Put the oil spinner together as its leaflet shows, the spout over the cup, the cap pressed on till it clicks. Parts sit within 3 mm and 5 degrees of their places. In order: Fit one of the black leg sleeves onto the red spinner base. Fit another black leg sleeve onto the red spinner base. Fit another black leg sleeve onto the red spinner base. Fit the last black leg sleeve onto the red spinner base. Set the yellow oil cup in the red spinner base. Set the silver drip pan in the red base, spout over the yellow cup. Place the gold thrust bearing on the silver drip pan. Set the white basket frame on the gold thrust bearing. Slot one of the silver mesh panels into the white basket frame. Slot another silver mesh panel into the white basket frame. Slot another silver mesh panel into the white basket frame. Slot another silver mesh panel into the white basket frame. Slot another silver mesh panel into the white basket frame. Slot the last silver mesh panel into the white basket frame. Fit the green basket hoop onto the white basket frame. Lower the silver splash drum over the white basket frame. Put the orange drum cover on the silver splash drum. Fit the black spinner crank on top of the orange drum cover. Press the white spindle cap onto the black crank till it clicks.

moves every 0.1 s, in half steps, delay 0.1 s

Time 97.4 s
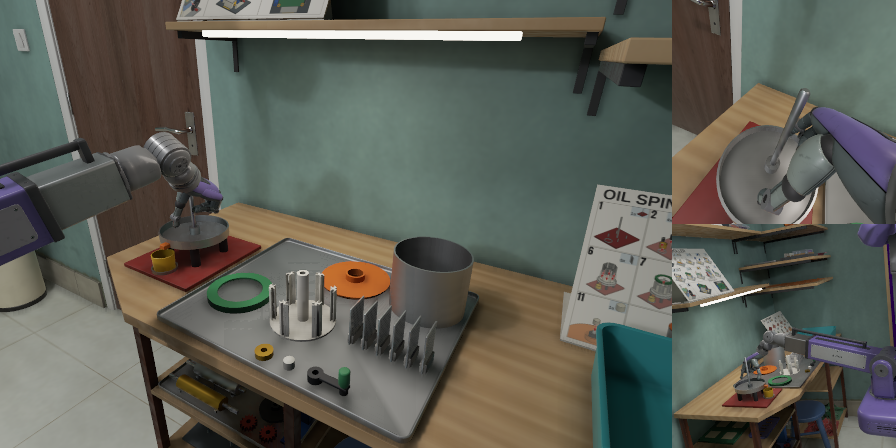C523 R420592472469593521555499584047t515502622i515592622m506536587r492531578l482532570e406552419

R559486423500518500500t500511500i500490502
R564498408500522500500t500509500i500490501
R565506402500522500500t500507500i500490501
R560508396500522500500t500506500i499494500
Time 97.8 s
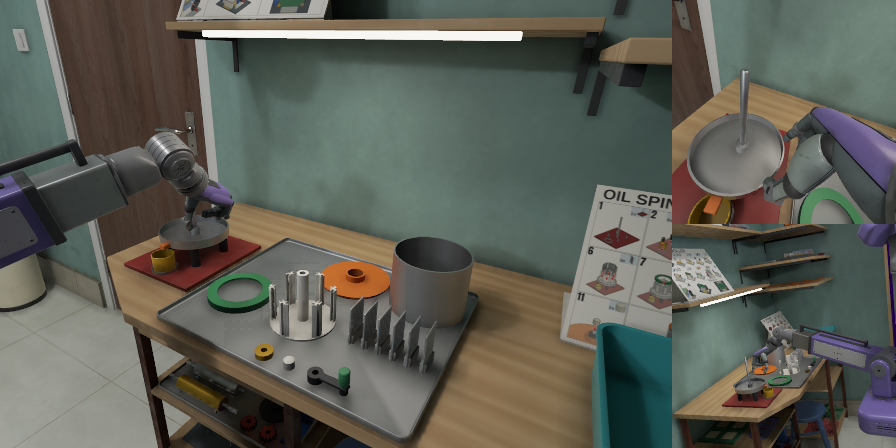C523 R432592454473593525566499575030t515513622i516580623m506536587r492531578l482532570e411552405

R557508393499522502500t500505500i499497500
R551506391499522502500t500505500i499500500
R550506390500522500500t500505500i500497500
R546504389500522500500t500500499i500501500
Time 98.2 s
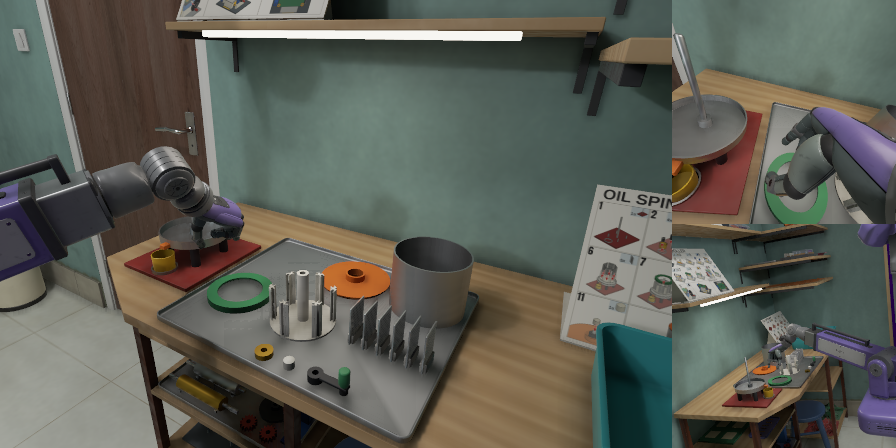C523 R443593433476592530577499564023t515519622i515577623m506536587r492531578l482532570e415554387

R546502389500522500500t500500499
R547502387500522500500t500501500
R548502390500520500500i500499500
R553504392499520502500t500499500i500499500
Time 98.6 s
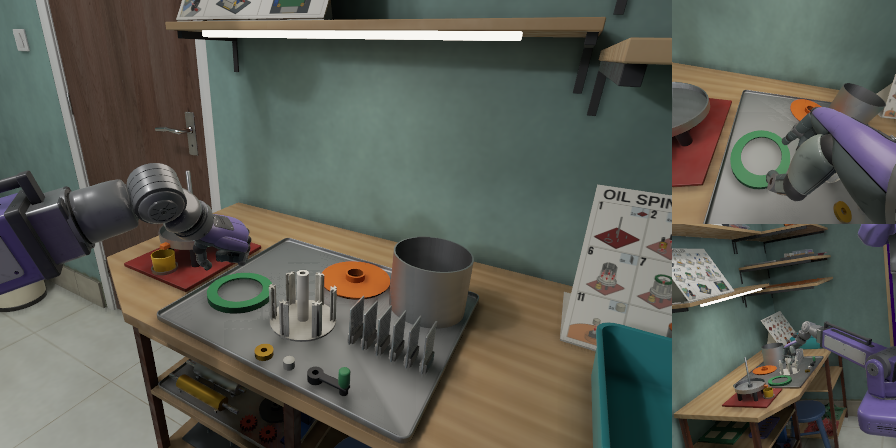C523 R451594414480592534584499554023t515520622i515579623m506536587r492531578l482532570e417555370

R558508396499522502500t500505499m500500499l500501500
R563514401498522499500t500501500i500505500l500500501
R564522410498522499500i500502499l500500501
R564534423500520500500
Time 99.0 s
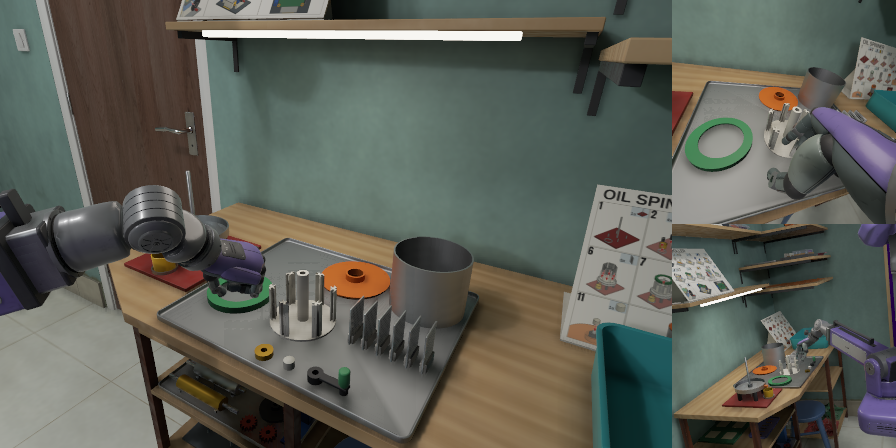C523 R465597393484592537592500539022t515521622i515580623m506536586r492531578l482532570e423557356

R556544437500516500500i500497500m500500501
R545550457500512500500i500495500
R528550474498508499500t501508498i501490500m500500499r500500499l501500499
R515544486t500499500i500499500m500501500r499500500l500501500
